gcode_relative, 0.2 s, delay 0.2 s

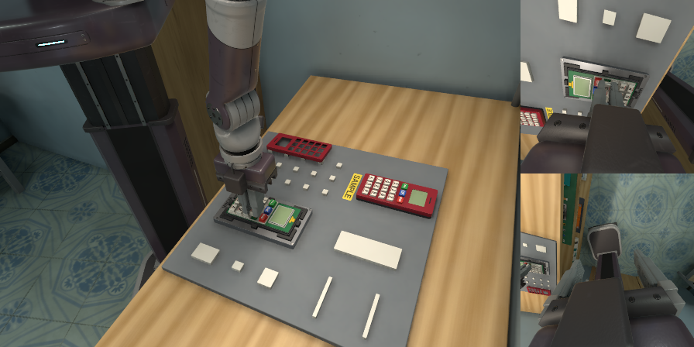R 342 -77 287, 0 0 -100, 0 -100 0, 94. L 241 348 62, 0 0 -100, -45 -90 0, 10. Base. Camera 716 427 572, -74 -9 -67, -1 99 -12

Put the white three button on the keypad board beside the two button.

T2 G91 G1 X0.3 Y-0.1 Z-1.4 A0.0 B0.0 C0.0 S8.2
